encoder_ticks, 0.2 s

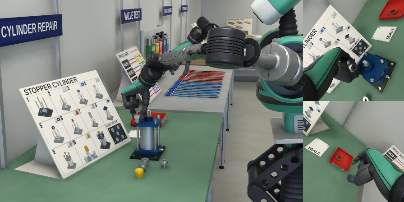R joints 46 74 -18 128 69 -89 42, 444 -291 231, 0 0 -100, 100 -1 0, 22, tips 15 22 124, 15 73 126, 7 44 74, -10 40 66, -21 39 59. L joints 123 52 -120 111 83 -44 33, 522 130 144, 0 1 -100, -86 51 0, 8, tips 16 -30 124, 16 -64 125, 6 -44 66, -10 -40 59, -21 -41 53. Torso joints 268. Base. Camera 178 1563 525, 20 -96 -22, -98 -20 0
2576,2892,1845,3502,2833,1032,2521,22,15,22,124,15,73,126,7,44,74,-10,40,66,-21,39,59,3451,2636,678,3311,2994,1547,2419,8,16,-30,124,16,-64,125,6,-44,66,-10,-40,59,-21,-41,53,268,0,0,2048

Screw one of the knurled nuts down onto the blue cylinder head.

2577,2891,1844,3502,2832,1031,2521,22,15,21,124,15,72,126,6,44,74,-10,41,65,-21,40,58,3379,2653,751,3230,3229,1551,1989,0,16,-47,118,18,-48,120,6,-44,64,-10,-41,57,-21,-41,52,268,0,0,2048
